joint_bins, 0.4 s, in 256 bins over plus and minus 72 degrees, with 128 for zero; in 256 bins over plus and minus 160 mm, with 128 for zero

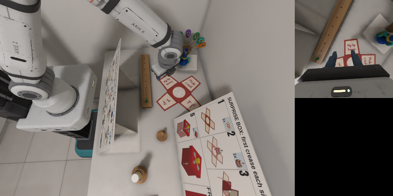R joints -7 30 109 18 45 -131, 544 104 110, -8 21 -98, 82 57 6, 45. Torso joints 485. Camera 504 -273 636, -6 44 -90, 100 -1 -7

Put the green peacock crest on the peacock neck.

129 126 135 116 126 107 105 128
